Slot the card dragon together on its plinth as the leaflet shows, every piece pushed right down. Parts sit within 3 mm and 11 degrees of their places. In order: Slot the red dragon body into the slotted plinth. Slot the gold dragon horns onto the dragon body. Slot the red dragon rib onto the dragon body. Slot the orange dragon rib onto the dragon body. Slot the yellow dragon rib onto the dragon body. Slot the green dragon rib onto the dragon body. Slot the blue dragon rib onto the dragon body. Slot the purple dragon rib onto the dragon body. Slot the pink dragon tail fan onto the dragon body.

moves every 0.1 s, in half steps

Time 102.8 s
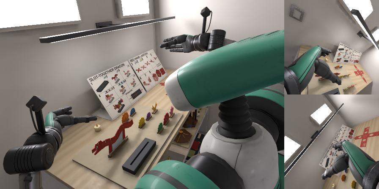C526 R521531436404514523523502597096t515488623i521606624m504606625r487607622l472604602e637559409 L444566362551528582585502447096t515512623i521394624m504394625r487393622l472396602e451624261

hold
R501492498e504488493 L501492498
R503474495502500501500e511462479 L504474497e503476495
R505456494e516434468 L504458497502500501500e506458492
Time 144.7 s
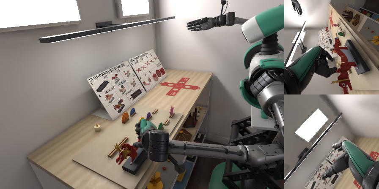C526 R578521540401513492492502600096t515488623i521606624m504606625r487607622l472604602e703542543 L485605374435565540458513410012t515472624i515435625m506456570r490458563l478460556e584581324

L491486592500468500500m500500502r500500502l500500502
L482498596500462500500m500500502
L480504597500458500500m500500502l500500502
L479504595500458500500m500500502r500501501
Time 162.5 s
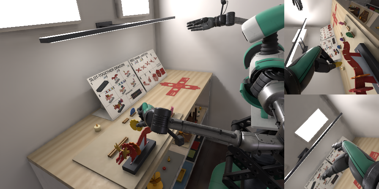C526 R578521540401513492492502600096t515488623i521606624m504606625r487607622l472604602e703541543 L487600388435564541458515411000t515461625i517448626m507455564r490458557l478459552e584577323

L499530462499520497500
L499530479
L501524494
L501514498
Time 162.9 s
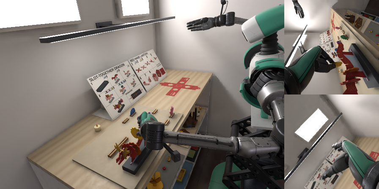C526 R578521540401514492492502600096t515488623i521606624m504606625r487607622l472604602e703541543 L487606383440565547450516415000t515461625i517448626m507455564r490458557l478459552e582577324

hold
hold
L500500500
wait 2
L502502501501492507500
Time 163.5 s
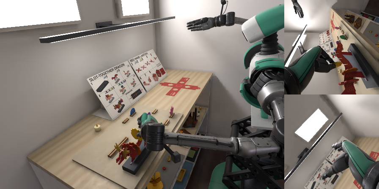C526 R578521540401514492492502600096t515488623i521606624m504606625r487607622l472604602e703541543 L487607383440565546451516414000t515461625i517448626m507455564r490458557l478459552e582577324

L506506501503486513500
L507508499503486515500
L507506499503488513500
L503510499
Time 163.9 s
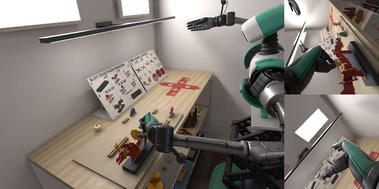C526 R578521540401513492492502600096t515488623i521606624m504606625r487607622l472604602e703541543 L488608383431559542457513411000t515461625i517448626m507455564r490458557l478459552e588579322

L503514499
L500518500
L500518500
L500518500
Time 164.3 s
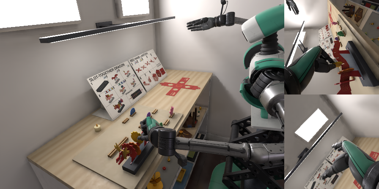C526 R578522540401514492493502600096t515488623i521606624m504606625r487607622l472604602e703541543 L488611383430558541458513410000t515461625i517448626m507455564r490458557l478459552e589580322

L500518500
L500520500
L500520500
L500518500
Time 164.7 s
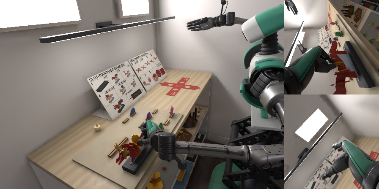C526 R578521540401514492492502600096t515488623i521606624m504606625r487607622l472604602e703541543 L488615383430558541458513410000t515461625i517448626m507455564r490458557l478459552e589580322

L500518500
L502520501
L502518501
L500516500
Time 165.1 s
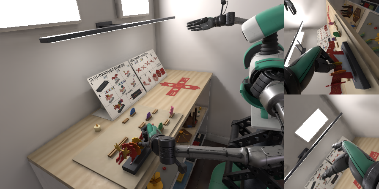C526 R578521540401514492492502600096t515488623i521606624m504606625r487607622l472604602e703541543 L488619383430558541458513410000t515461625i517448626m507455564r490458557l478459552e588580322

L500512500
L500506500t503487496i501504498
hold
L500502500
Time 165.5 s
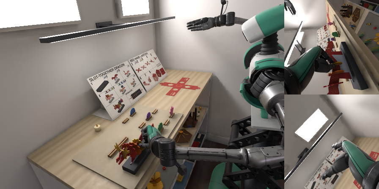C526 R578521540401513492492502600096t515488623i521606624m504606625r487607622l472604602e703541543 L488620383430558541458513410000t515461625i517448626m507455564r490458557l478459552e588580322

hold
hold
hold
Le504516502
hold
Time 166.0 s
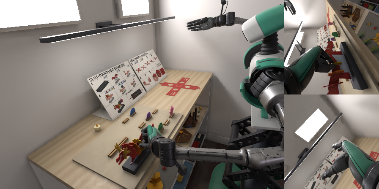C526 R578521540401513492493502600096t515488623i521606624m504606625r487607622l472604602e703541543 L488620383429558541458513410000t515461625i517448626m507455564r490458557l478459552e588581322

Le505526503
L501502498e507532504
Lt502490497i500504499e507530504
Lt501496499i500501500
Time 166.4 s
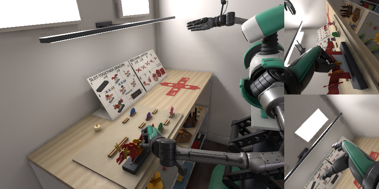C526 R578521540401513492492502600096t515488623i521606624m504606625r487607622l472604602e703541543 L488620383430558541458513410000t515460625i516447626m507455564r490458557l478459552e589587323

L500498500t500501500i500499500
Lt500502500
Lt500502500i500499500
L499498502t501502500i500497501
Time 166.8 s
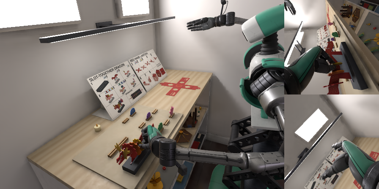C526 R578521540401513492493502600096t515488623i521606624m504606625r487607622l472604602e703541543 L488620383430558541458513410000t514464626i517448626m507455564r490458557l478459552e589587323

Lt501503500i499492501m500500501r500500501l500500501
L506490501t501509499i498485500m500501505r500501504
L515482497i498487499m500501507l501502503
L524470492t500505499i499492498m500501507l501503503
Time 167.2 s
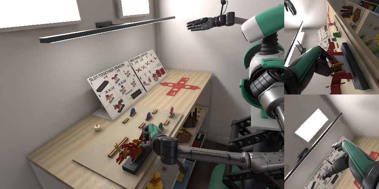C526 R578521540401514492492502600096t515488623i521606624m504606625r487607622l472604602e703541543 L490618383430558541458513410011t515472625i515435626m507456570r490459561l479461555e590587322

L532460489500498500500i500497499m500501504r500500502l501502503
L535454498500490500500m499500502r500500502
L538456510500480500500m499500502r500500502l500500502
L532466530499470497500r500500502
